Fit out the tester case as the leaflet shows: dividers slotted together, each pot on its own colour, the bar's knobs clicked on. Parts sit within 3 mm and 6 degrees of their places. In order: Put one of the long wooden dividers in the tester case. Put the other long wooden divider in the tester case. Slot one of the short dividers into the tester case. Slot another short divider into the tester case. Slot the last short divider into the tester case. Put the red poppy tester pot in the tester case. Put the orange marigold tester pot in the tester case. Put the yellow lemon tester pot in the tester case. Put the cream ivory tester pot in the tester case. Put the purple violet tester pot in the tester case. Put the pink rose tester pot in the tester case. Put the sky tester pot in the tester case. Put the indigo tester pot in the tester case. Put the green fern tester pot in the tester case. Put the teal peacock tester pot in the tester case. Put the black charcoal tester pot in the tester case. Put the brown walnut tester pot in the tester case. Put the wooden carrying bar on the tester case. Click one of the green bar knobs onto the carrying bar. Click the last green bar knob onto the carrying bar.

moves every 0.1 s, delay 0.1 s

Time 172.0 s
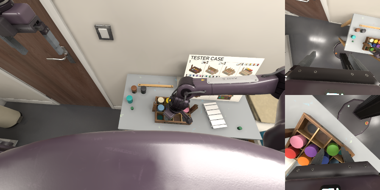C562 R542668302500600500425500434056e607565292 L417568324500600500600500501110e397493251 E500562

R488457505
R476461511e479478521
R466470516500501499500e467475530
R459482520e459485530
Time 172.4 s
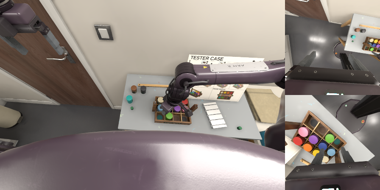C562 R534651306499600500425500434056e604557296 L417568324500600500600500501110e397493251 E500562

R454490521500501500500e454485528
R454492521e452488523
R455493521500501500500e453494518
R456494521e454499515
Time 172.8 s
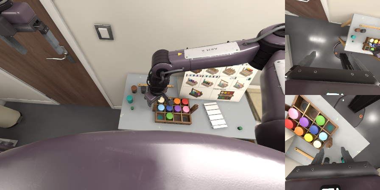C562 R514646315500600500424500435056e585550307 L417568324500600500600500501110e398493250 E500562

R455494521500502501500e455499510
R456494521e453491507
R456497521e451491504
R457506521501501500500e450503501
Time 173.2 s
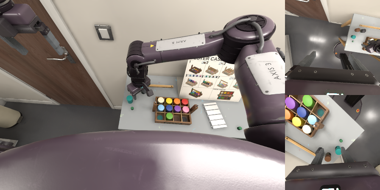C562 R494644326500600499422499437056e564548312 L417569324500600500600500501110e397493250 E500562

R463517517e454514497
R475530511e465522495
R488536506
R497529502
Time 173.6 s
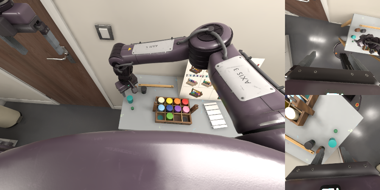C562 R479654332500600499422500438056e545552311 L418568324500600500600500501110e398493250 E500562

R502518499
R502509499
R501503499
R501500498
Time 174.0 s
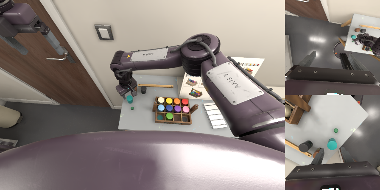C562 R478661333500600500422500438056e541558310 L418568324500600500600500501110e397493250 E500562

R501500498500501500500
hold
R502499499
hold
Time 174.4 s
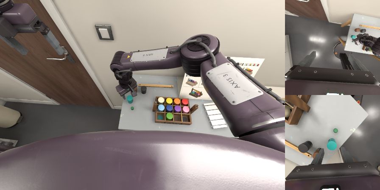C562 R479661333500600500421500438056e541558310 L418568324500600500600500501110e398493250 E500562

hold
R502498499
R503498499
hold
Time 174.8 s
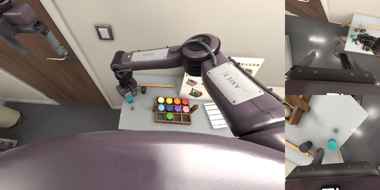C562 R479661333500600500421500438056e542558310 L418568324500600500600500501110e398493250 E500562

hold
R501508498
R501517498
R500522499
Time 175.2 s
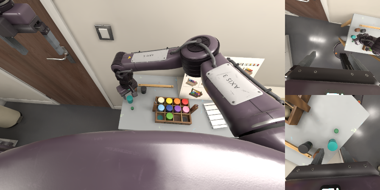C562 R479664333500600500421500438056e541559310 L418568324500600500600500501110e398493250 E500562

R500523499
R501519499
R501514499
R502507499
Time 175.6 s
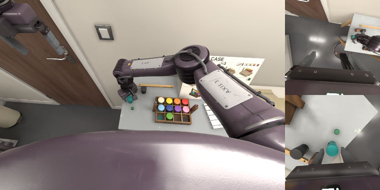C562 R479673333500600500421500438056e539565308 L418568324500600500600500501110e398493250 E500562

R502501499
hold
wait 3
R500499498
hold
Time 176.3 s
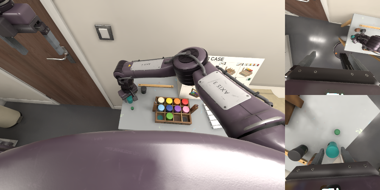C562 R479674333500600500421500438056e538567308 L418568324500600500600500501110e398493250 E500562

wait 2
R501500499500500500460
R501500499500500500460
R501499499500500500460
hold
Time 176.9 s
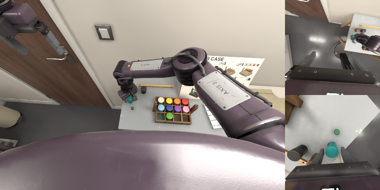C562 R479674333500600500421500438056e538567307 L418568324500600500600500501110e398493250 E500562

R502499499500500500460
R502499498500500500490
R502492498500500500490
R502481498500500501490
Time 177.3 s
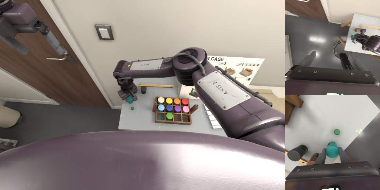C562 R479674333500600500421500438040e538567308 L418568324500600500600500501110e398493250 E500562

R507471492
R515466481500499500500
R524469470e532480508
R531478463500499500500e537484505
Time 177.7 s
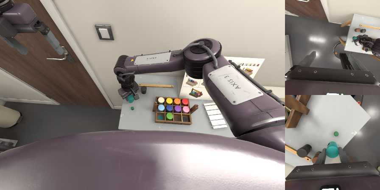C562 R482663329499600500422500438040e547560311 L418568324500600500600500501110e398493250 E500562

R535485461500499500500e539491502
R539488464500499500500e537491500
R543488469499498499500e540492497
R547487475499498499500e545492493
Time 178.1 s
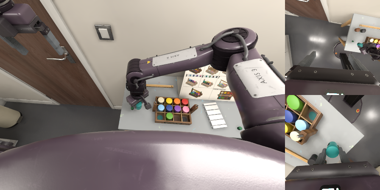C562 R497655313499600501423500437040e564554312 L418568324500600500600500501110e398493250 E500562

R550488481e547487490
R552489486500499500500
R547497490
R540513492499499499500
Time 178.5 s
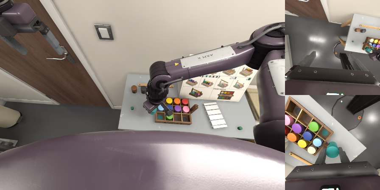C562 R518649305499600501424500435040e585549307 L417568324500600500600500501110e398493250 E500562

R527523494499499499500
R511521498
R502515499
R499508499
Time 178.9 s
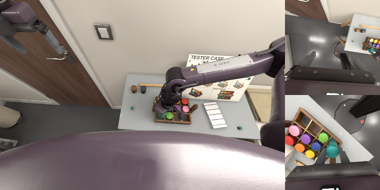C562 R530657303500600500425500434040e594552303 L417568324500600500600500501110e397493251 E500562

hold
R501500499
hold
hold
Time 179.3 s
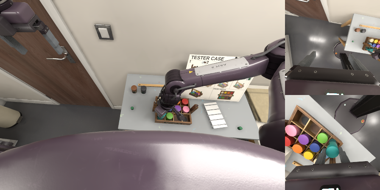C562 R530659303500600500425500434040e594554303 L417568324500600500600500501110e397493250 E500562

hold
R500508499
R500517499501499500500e494508502
R500522499e493511502
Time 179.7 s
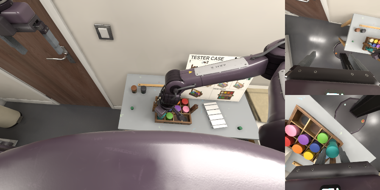C562 R530661303500600500425500434040e594555303 L417568324500600500600500501110e397493251 E500562

R500522499e494513501
R500517498e496510501
R500511499
R501505499
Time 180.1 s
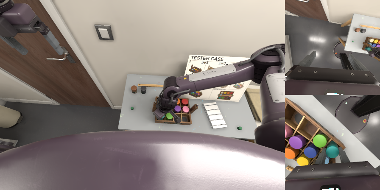C562 R529671303500600500426500433040e591560304 L417568324500600500600500501110e397493250 E500562

hold
R501500499
hold
R501500499500500500516
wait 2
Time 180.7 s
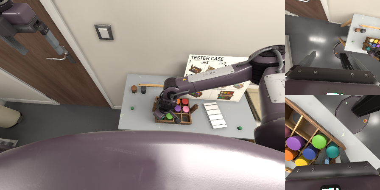C562 R530672303500600500425500433040e591561304 L417568324500600500600500501110e397493251 E500562

hold
hold
hold
R500497499
R500487499
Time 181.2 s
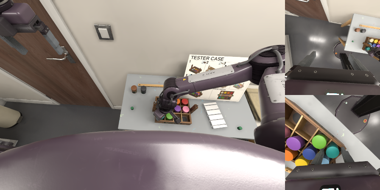C562 R530672303500600500425500433056e591561304 L417568324500600500600500501110e397493250 E500562

R500474500
R498461505
R494454511500499500500e501473502
R490461519500493500500e494474506
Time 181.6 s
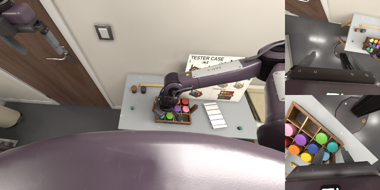C562 R529661304500600501425500433056e593555303 L417568324500600500600500501110e397493250 E500562

R486471526500487500500e487479507
R482481534499484500500e481486509
R478487540499482500500e475491511
R478491542500481500500e470492511
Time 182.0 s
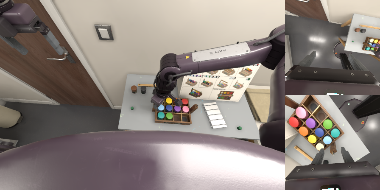C562 R523648316500600500438500422056e588546306 L417568324500600500600500501110e397493251 E500562

R477492543501481500500e465491511
R477493542501481500500
R477494542501481500500
R480501538500481500500
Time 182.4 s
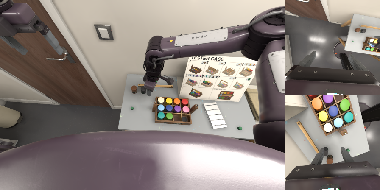C562 R512645335500600500463500407056e574542310 L417568324500600500600500501110e397493250 E500562

R484510532500483500500
R488525524501489501500
R492536517
R497533508501499500500
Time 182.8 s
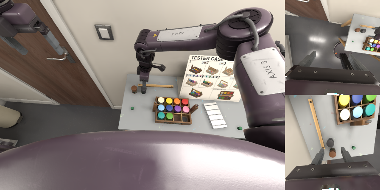C562 R504650350500600499487499401056e559546312 L418568324500600500600500501110e398493250 E500562

R500523501
R501512498
R502505498
hold
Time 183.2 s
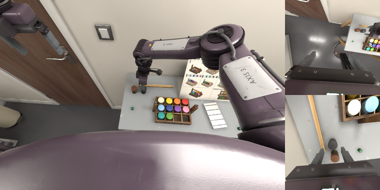C562 R502661352500600500488500401056e554554312 L418568324500600500600500501110e397493250 E500562

hold
hold
R501508499e493504499
R501516498
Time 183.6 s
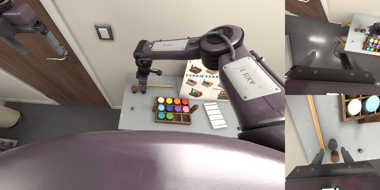C562 R503662352500600500488500401056e554554312 L418568324500600500600500501110e397493250 E500562

R500520498
R501522498
R501519498
R501514499
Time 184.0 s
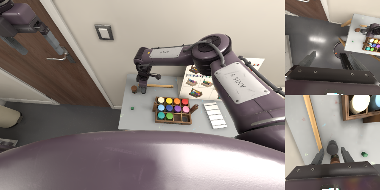C562 R503671352500600500488500401056e551559311 L418568324500600500600500501110e397493250 E500562

R501507499
hold
hold
R501498499500500500460
R501499499500500500460
